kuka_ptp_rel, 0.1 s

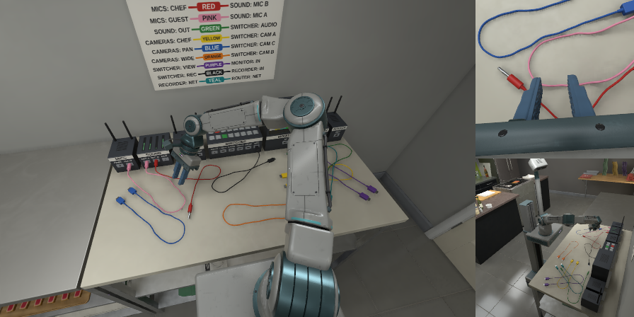R joints 26 67 69 98 -35 54 -75, 509 259 107, -28 45 -85, 85 52 0, 31. Torso joints 588. Base. Camera 2 134 738, 66 -13 -74, -20 -98 0

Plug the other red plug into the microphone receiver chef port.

PTP_REL {A1 -0.33, A2 1.40, A3 0.65, A4 -1.10, A5 -0.28, A6 4.52, A7 -5.56}
